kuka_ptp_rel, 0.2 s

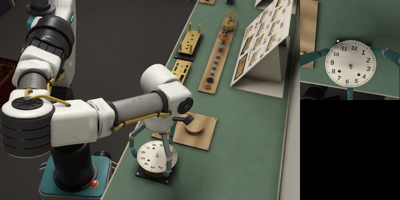R joints -22 112 21 123 -77 74 -16, 379 -309 49, 0 1 -100, -55 -83 0, 113, tips 0 -62 199, 54 32 200, -55 32 200. Torso joints 299. Camera 407 -1067 983, -5 73 -68, 100 7 0

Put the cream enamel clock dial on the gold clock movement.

PTP_REL {A1 -0.23, A2 0.04, A3 -0.08, A4 0.05, A5 -0.18, A6 -0.27, A7 0.08}
GRIP(110.1)
